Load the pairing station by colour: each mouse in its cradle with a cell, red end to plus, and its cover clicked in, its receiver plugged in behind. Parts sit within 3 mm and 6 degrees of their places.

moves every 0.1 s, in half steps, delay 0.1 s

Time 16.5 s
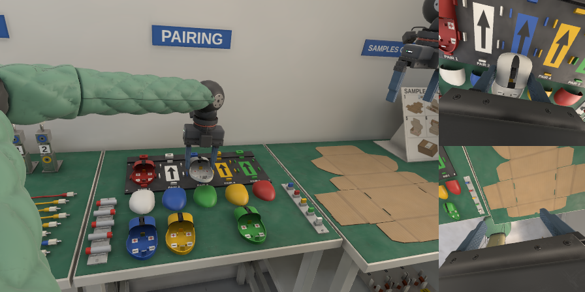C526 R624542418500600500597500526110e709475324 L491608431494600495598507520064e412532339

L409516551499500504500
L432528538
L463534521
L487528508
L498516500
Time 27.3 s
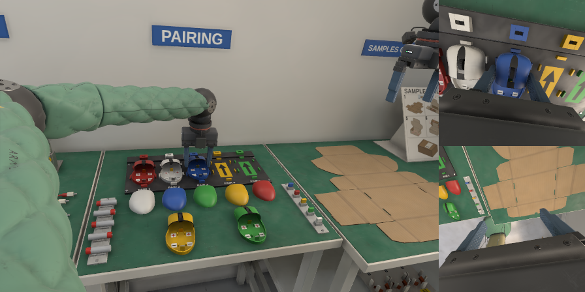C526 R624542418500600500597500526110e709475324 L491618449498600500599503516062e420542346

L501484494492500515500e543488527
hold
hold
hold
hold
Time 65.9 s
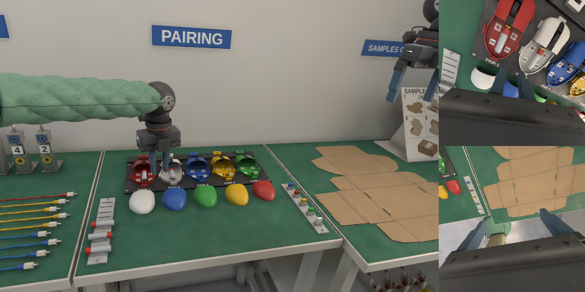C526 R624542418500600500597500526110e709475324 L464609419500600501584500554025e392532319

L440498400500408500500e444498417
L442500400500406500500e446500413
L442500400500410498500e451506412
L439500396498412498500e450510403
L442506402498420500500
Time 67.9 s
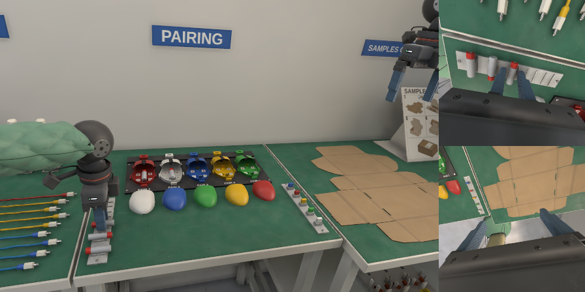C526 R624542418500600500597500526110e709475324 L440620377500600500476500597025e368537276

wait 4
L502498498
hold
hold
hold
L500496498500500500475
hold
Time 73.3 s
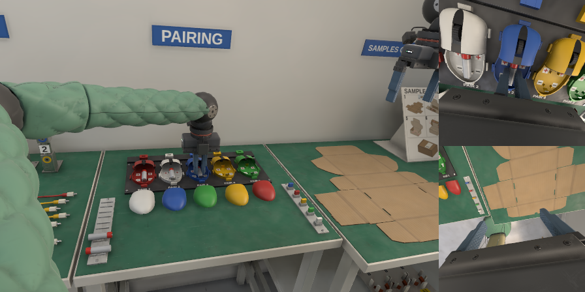C526 R624542418500600500597500526110e709475324 L494618439500600500597500522013e414539342

hold
hold
L499492496
L499478496e511492508
L495460491500502500500
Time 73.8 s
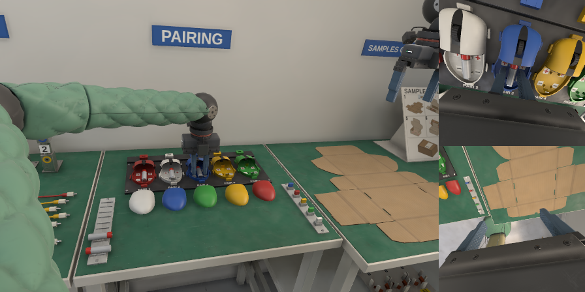C526 R624542418500600500597500526110e709475324 L494619439500600500597500522025e414539342

L478450468500508500500
L456454441500520500500
L436466415500540500500e432490439
L424482398500558500500e422498426
L421494393500570500500e419508417
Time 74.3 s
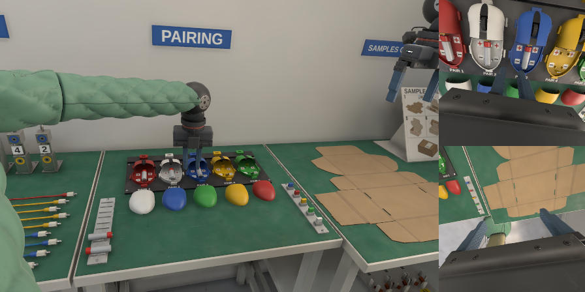C526 R624542418500600500597500526110e709475324 L486609428500600500600500508025e404534332

L421498391498578500500e420516411
L423498393498580500500e429514410
L421498391498580500500e430512403
L421498391500580500500e433514397
L420500389500580500500e439514394
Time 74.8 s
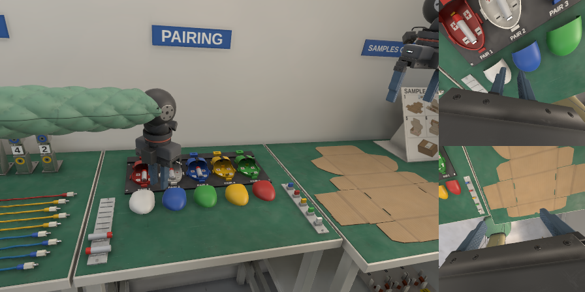C526 R624542418500600500597500526110e709476324 L467609401500600500583500445025e383535307

L421500391500576500500
L421502393498572502500
L429510404498558502500
L441522420498544500500
L461528448500524500500
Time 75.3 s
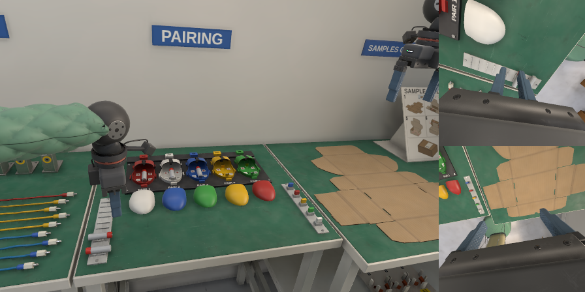C526 R624542418500600500597500526110e709475324 L447609375500600500534500406025e368539277

L482526473500510500500
L495516491
hold
hold
hold
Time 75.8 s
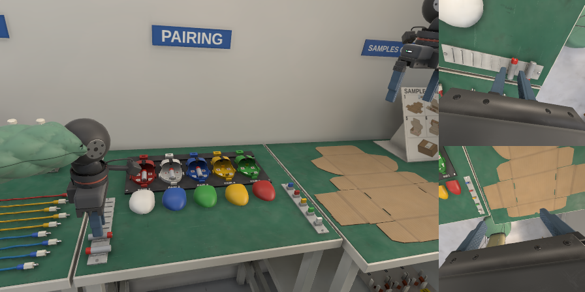C526 R624542418500600500597500526110e709475324 L442615368500600500523500403025e366543268

hold
hold
L502510498e504496513
L503522496e506502517
L503524496
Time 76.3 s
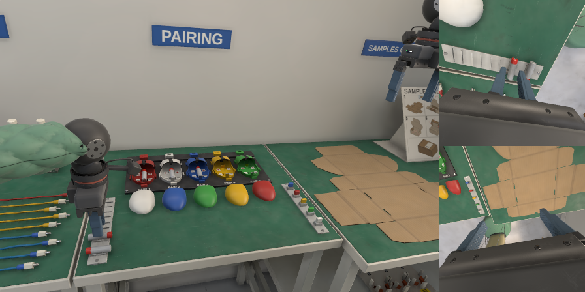C526 R624542418500600500597500526110e709476324 L442616367500600500523500403025e366542268

L501520496
hold
L500502498
hold
L500498498
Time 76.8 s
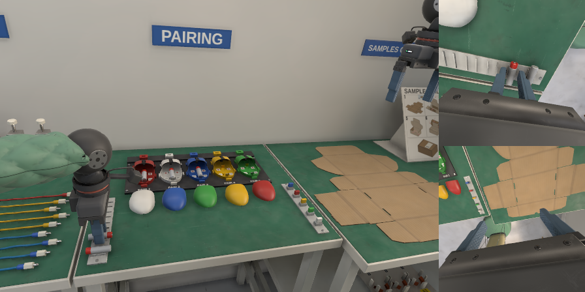C526 R624542418500600500597500526110e709475324 L442620367500600500523500403025e366544269

L500498498500500500475
hold
hold
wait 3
L500494498
L500480498
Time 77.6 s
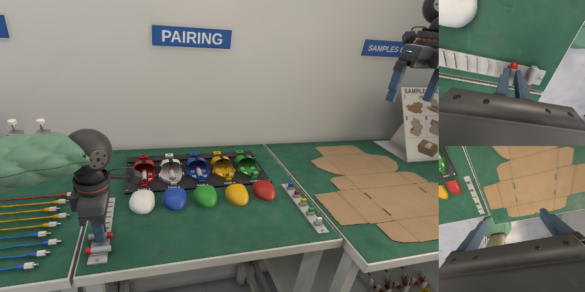C526 R624542418500600500597500526110e709475324 L442620367500600500523500403013e366544269

L502460500
L514444514500498500500
L531440533500492500500
L558452559500480500500e531472590
L577472580500466500500e547474620
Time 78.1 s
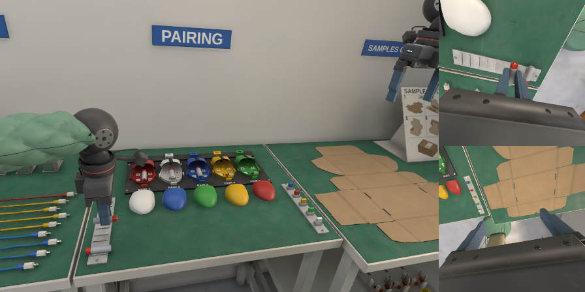C526 R624542417500600500597500526110e709475324 L446609372500600500527500404013e367541272

L588488590500452502500e555480632
L590494590500442500500e562486629
L590496590502436500500e566488623
L590496590502436500500e573494620
L589496592502436500500e578494615
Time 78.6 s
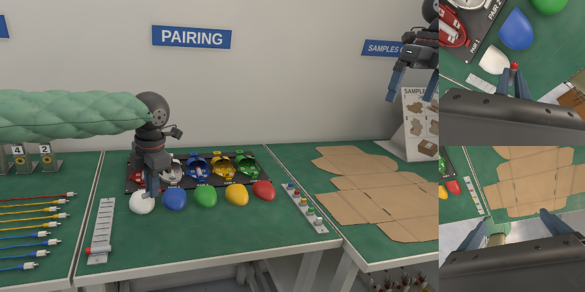C526 R624542418500600500597500526110e709475324 L466608393500600499563500423013e380535302

L589498592502434498500e584496612
L586498590502436498500e584500602
L586496590502436500500e592500601
L584498589500436500500e595504595
L589496592502436500500e603508594
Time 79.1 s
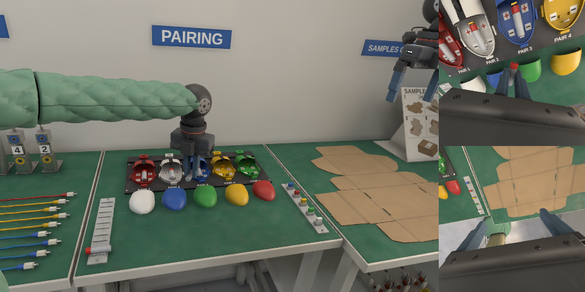C526 R624542418500600500597500526110e709475324 L491607419499600499597500475013e400532328

L588500590502442498500e604510586
L584504587502448498500
L568514573502460500500
L552524556502474500500
L530530531502486500500
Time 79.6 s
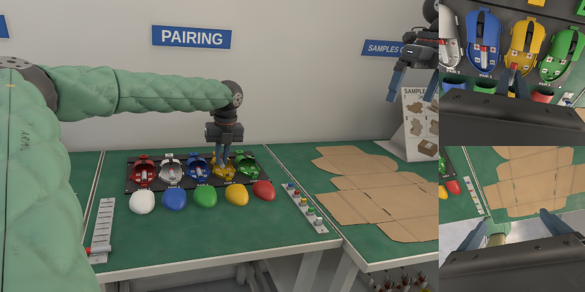C526 R624542418500600500597500526110e709475324 L512610441500600499598501519013e425534348

L508526511
L496514499
hold
hold
hold
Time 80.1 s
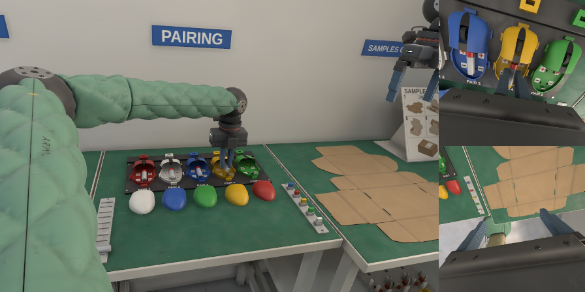C526 R624542418500600500597500526110e709475324 L514615444500600500597500523013e430537352

L500504498e513508508
L498510498e513508508
L498514498
L498514498
L498516498
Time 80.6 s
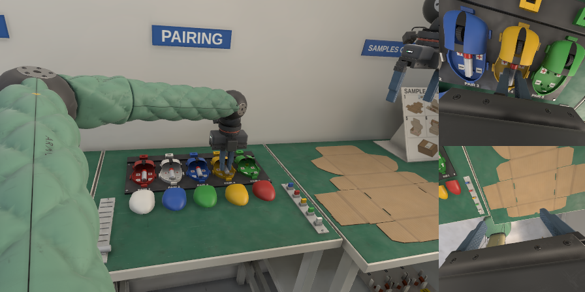C526 R624542418500600500597500526110e709475324 L515617444500600500597500523013e430537352

L498520498
L498520498
L498512498
L498506498
L498498498
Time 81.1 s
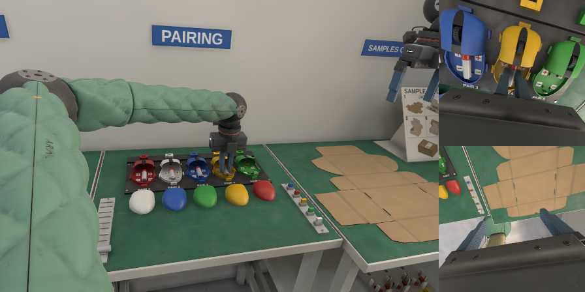C526 R624542418500600500597500526110e709475324 L514619444500600500597500523013e430539352

hold
hold
hold
hold
L499498496500500498512
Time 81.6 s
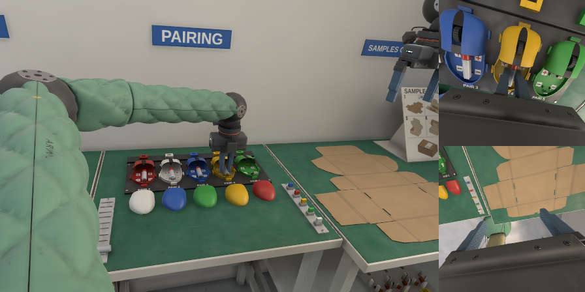C526 R624542418500600500597500526110e709475324 L514619444500600500597500523013e430539352

hold
hold
L500494498
L500492498
L499476496
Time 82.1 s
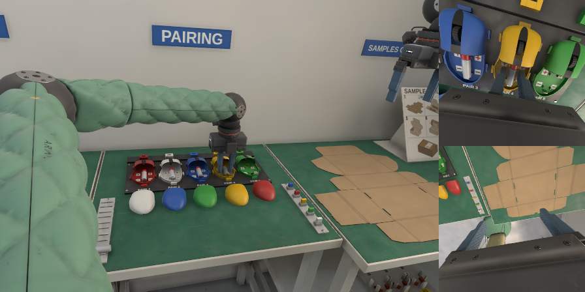C526 R624542418500600500597500526110e709475324 L514619444500600500597500523025e430539352

L492458489
L469448463500492500500e471476479
L443454433500482500500e443472461
L421468407500466500500e418476441
L411484392500450500500e406486427
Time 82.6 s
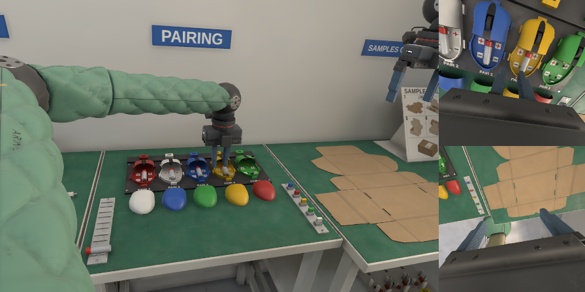C526 R624542418500600500597500526110e709475324 L507609435500600500595500531025e422533347

L408496387498438500500e407492421
L408500387498432500500e410494416
L410498387498432500500e412496410
L408498387498432500500e415498404
L406500385498430500500e416504396
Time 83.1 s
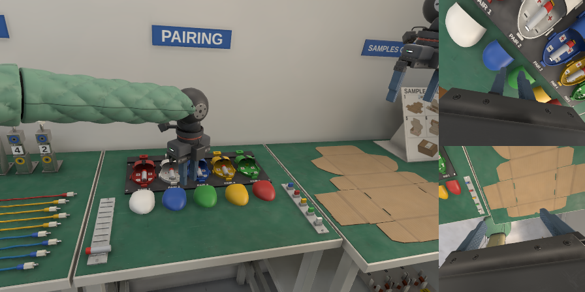C526 R624542418500600500597500526110e709475324 L485609407500600500565500576025e397529324

L409498389500430500500e427502396
L410500387500430500500e428510388
L408498387498432500500e431514380
L408500387498434500500e440514378
L409502389498438500500
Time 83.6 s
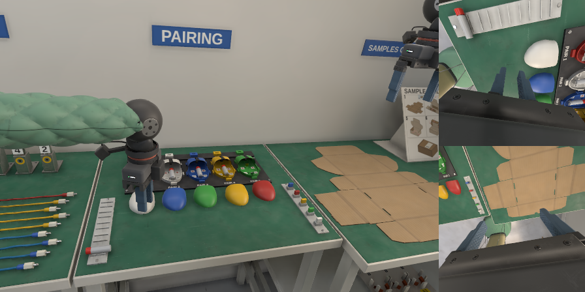C526 R624542418500600500597500526110e709475324 L462609379500600500510500599025e377529294

L416508398500452500500
L428520412498466500500
L452528440498480500500
L476528468
L493518491
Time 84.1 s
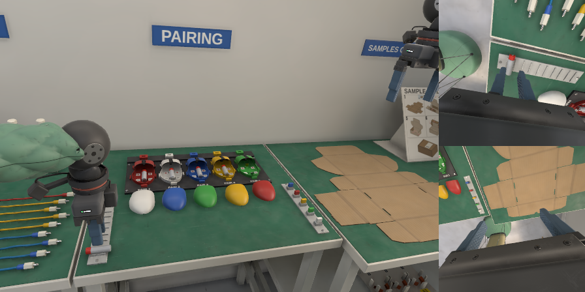C526 R624542417500600500597500526110e709476324 L445613358501600500477500597025e365536263

L498506498500500502500
hold
hold
L503508496e502498512
L503520496e502502514
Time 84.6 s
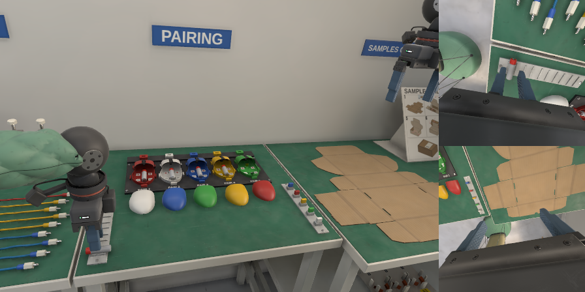C526 R624542418500600500597500526110e709475324 L444615358500600500477500597025e365537262

L503524496e502506514
L500520498e504506515
L500510498
L500502498
hold
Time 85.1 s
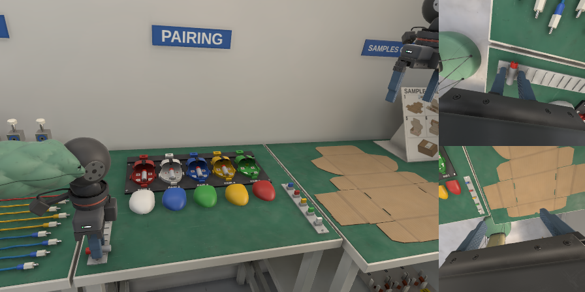C526 R624542418500600500597500526110e709475324 L445620358500600500477500597025e365538263

hold
L500498498500500500475
hold
hold
hold
hold
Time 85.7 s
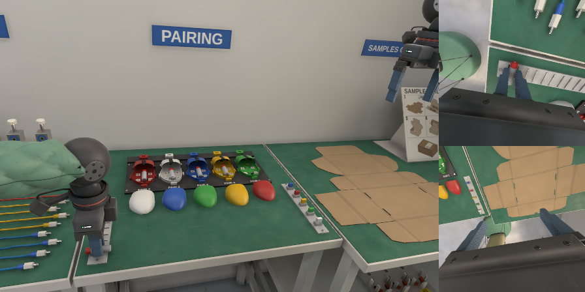C526 R624542418500600500597500526110e709475324 L445620358500600500477500597014e365538263

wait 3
L500494498
L500478498
L504456501
L520442517500502500500
L541438538500506500500
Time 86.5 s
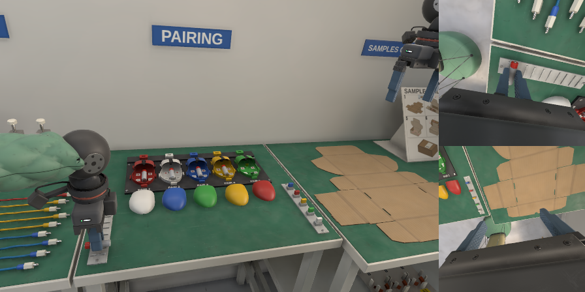C526 R624542418500600500597500526110e709475324 L445615358500600500477500597013e365537263

L567456567500516500500e537460607
L586476586500530500500
L597490593500542500500
L599496596500552500500e566484641
L597498592502556498500e571488632
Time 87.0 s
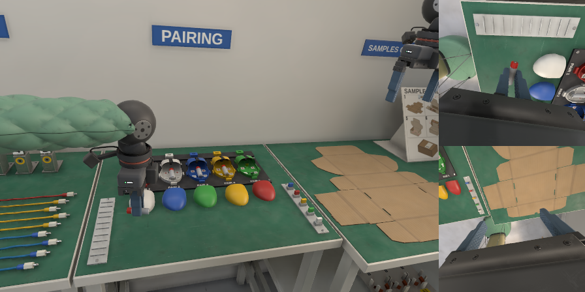C526 R624542418500600500597500526110e709475324 L462607375500600499496501600013e374529288

L597496594502556498500e576494627
L597496594502556500500e582500624
L595498593500556500500e587508618
L595498593500556498500e591512611
L595498595502556498500e593518605
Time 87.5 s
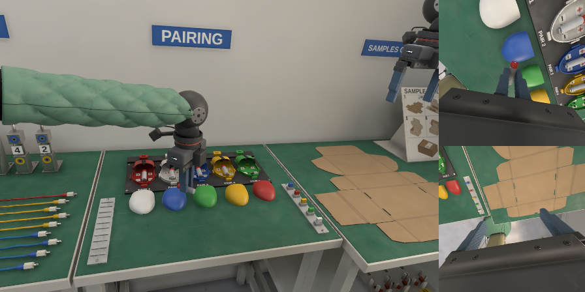C526 R624542418500600500597500526110e709475324 L487607400500600499544501590013e394526319

L595498595502556498500e598518600
L595496593502556500500e603520594
L595496593502558500500e610524591
L595496595502556500500e614526586
L595498595502552498500e617530580
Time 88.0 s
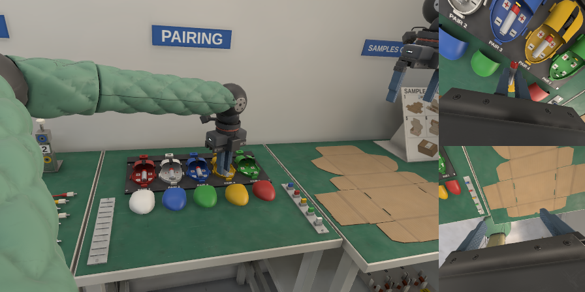C526 R624542418500600500597500526110e709475324 L514607427500600499585501553013e418529343

L593502593502546498500e622532575
L581512583502534500500
L563526564502522500500
L537532538502512500500
L512528514
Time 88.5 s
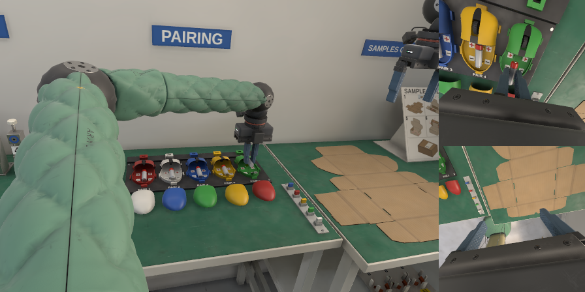C526 R624542418500600500597500526110e709475324 L535611448500600499597500524013e444536359

L496516501
L494504497
hold
hold
hold
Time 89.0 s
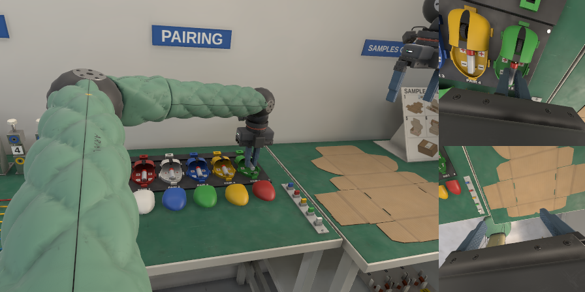C526 R624542418500600500597500526110e709475324 L536615449500600500597500523013e447539360

hold
L496496497
hold
L496496497
hold
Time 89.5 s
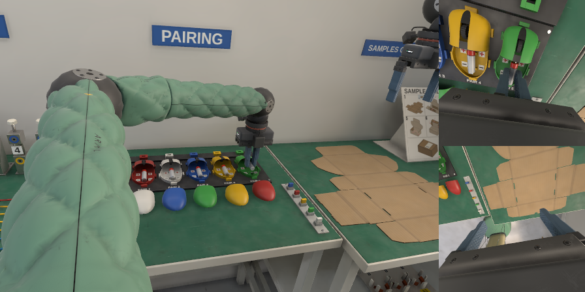C526 R624542418500600500597500526110e709475324 L535615449500600500597500523013e447539360

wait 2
L499502496
L499510496500502498500
L499514496e511514506
L498516498
L500516498
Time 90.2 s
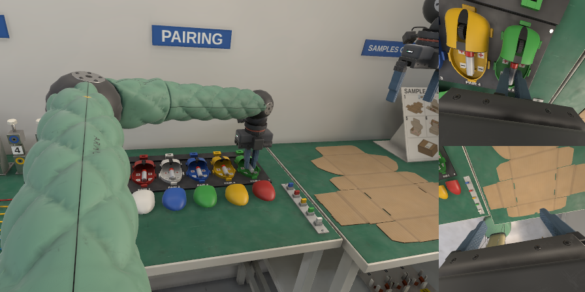C526 R624542418500600500597500526110e709475324 L535617449500600500597500523013e446540360

L498520498
L498516498
hold
L498506498
L498498498
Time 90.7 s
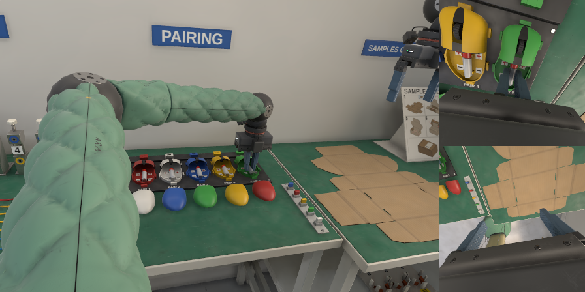C526 R624542418500600500597500526110e709475324 L535618449501600500597500523013e446540360

hold
hold
hold
hold
L499498496500500500512
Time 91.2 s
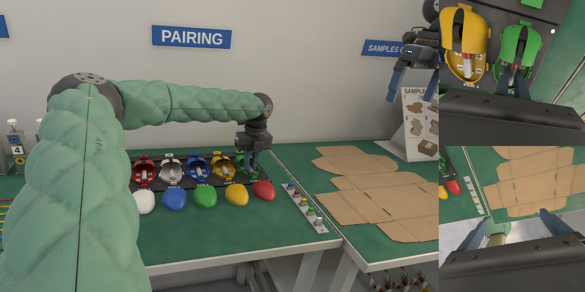C526 R624542418500600500597500526110e709475324 L535618449500600500597500523013e446540360

hold
hold
hold
L498494498
L498480498
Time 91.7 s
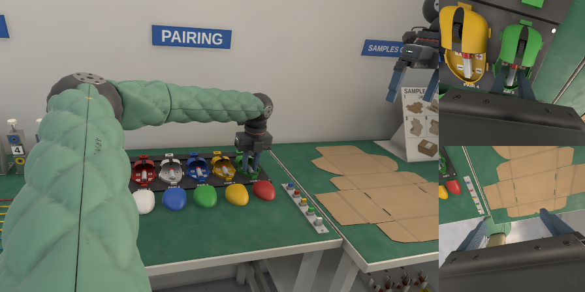C526 R624542418500600500597500526110e709475324 L535619449500600500597500522025e446540360

L501466494
L506454475
L513452451500502500500e495476495
L522462422e487476492
L528480405500502500500e485484492
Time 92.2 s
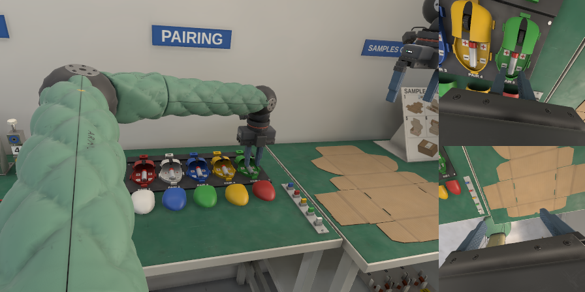C526 R624542418500600500597500526110e709475324 L537611444500600500598500522025e444536359

L529498403500504500500
L524508421
L516516446
L508516471
L502510488
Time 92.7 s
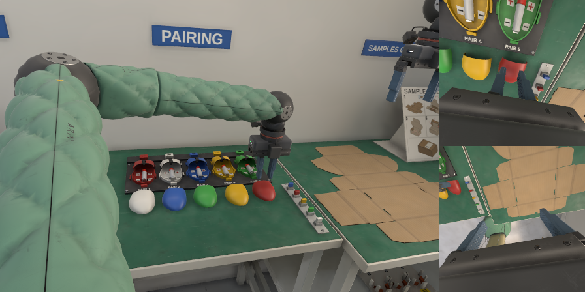C526 R624542418500600500597500526110e709475324 L543611424500600500598500520025e438533356

hold
hold
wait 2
L500498498
hold
L500498498
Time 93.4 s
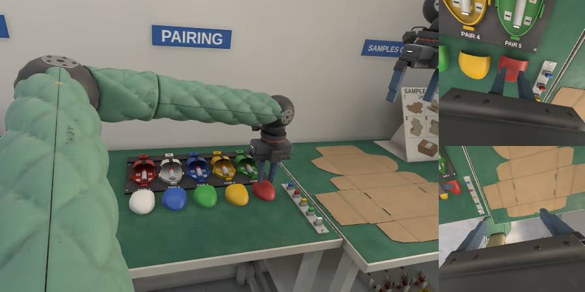C526 R624542418500600500597500526110e709475324 L543612423500600500598500520025e438533356

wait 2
L498496498500500500540
L498496498500500500540
L500496498500500500540
L500498498500500500540
L498498498500500500527
